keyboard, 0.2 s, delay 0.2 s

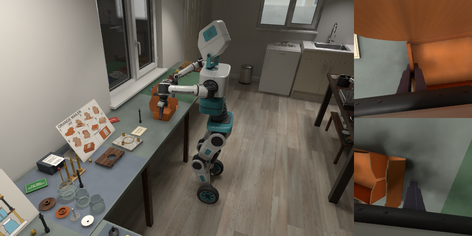R -35 1046 2061, -11 93 -35, 28 37 89, 0. L -134 1029 1757, -15 99 4, 30 0 95, 9. Base. Camera 1064, 1 51 86, 100 -1 0

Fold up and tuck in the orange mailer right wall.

R> a4 s12 L> x9
